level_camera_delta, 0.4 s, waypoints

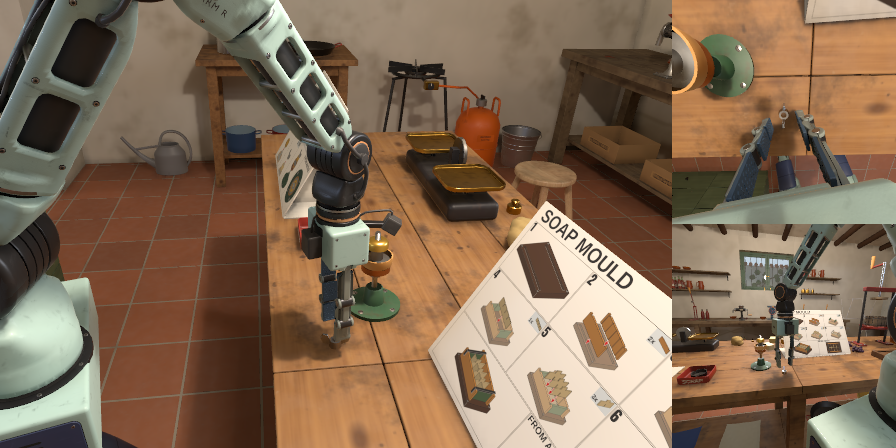R 12 520 649, 1 100 0, 38 -1 -92, 42. Camera 577, 1 47 88, 100 -3 0

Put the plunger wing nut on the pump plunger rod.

R500530500
